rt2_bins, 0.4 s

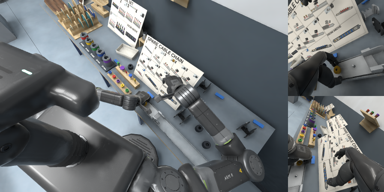R 410 -80 208, 14 11 -98, 76 63 17, 76, tips 15 1 124, 24 92 126, 7 92 125, -10 41 66, -22 39 60. L 349 30 30, 0 0 -100, -100 7 0, 40, tips 15 -19 124, 24 -75 125, 7 -74 125, -10 -40 66, -21 -40 60. Base. Camera 48 -163 817, 39 25 -88, 49 -87 -3

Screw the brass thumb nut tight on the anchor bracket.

0 128 128 128 128 128 128 52 128 128 128 128 128 128 128 128 128 128 128 128 128 128 128 128 128 128 128 128 128 169 128 125 129 128 130 129 128 132 128 128 128 128 128 128 128 128 128 128
